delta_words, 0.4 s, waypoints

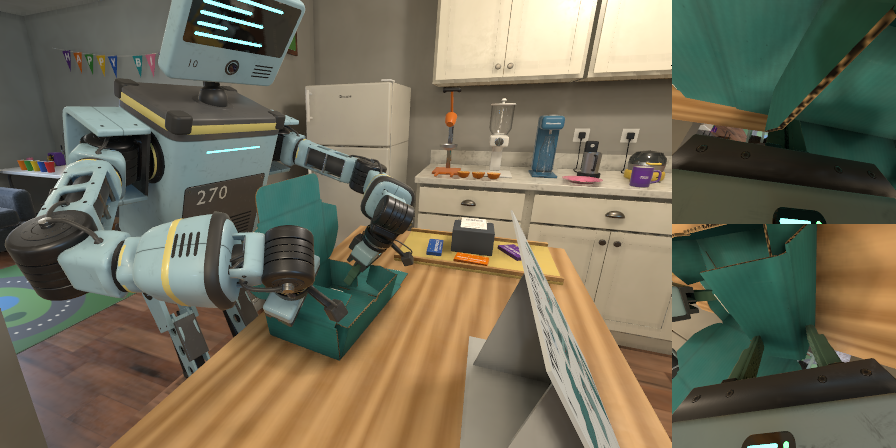R -77 334 571, -6 73 69, -39 62 -69, 60. L 32 392 786, -44 86 24, -49 0 -87, 2. Base. Camera 1274, 0 30 95, 100 1 0

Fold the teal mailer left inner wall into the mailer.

R right 1 down 17 away 20 tipnear 23 ccw 3 tipleft 20 close 3 L left 3 down 10 away 2 tipaway 1 tipleft 2 close 2 B500500500
